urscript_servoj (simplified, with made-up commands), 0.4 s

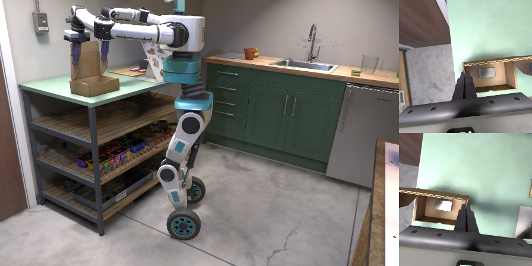R joints 103 17 -93 88 -90 93 94, 514 -59 1027, 20 -9 -98, -41 -91 0, 2. L joints 93 26 -80 76 -96 90 26, 595 127 1025, 21 -9 -97, -39 -92 0, 2. Torso joints 375. Base. Camera -194 1707 1307, 6 -93 -37, -99 -9 5
right: servoj([1.7967, 0.2945, -1.6159, 1.5277, -1.5726, 1.6199, 1.6450])
right: rq_move(251)
left: servoj([1.6173, 0.4579, -1.3912, 1.3238, -1.6838, 1.5720, 0.4609])
left: rq_move(251)
set_torso([0.375])
set_base([0.000, 0.000, 0.0000])

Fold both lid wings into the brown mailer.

right: servoj([1.8320, 0.1997, -1.7642, 1.8459, -1.8624, 1.6349, 2.0838])
right: rq_move(255)
left: servoj([1.4766, 0.7833, -1.3887, 1.8758, -1.9604, 1.2682, 0.7416])
left: rq_move(255)
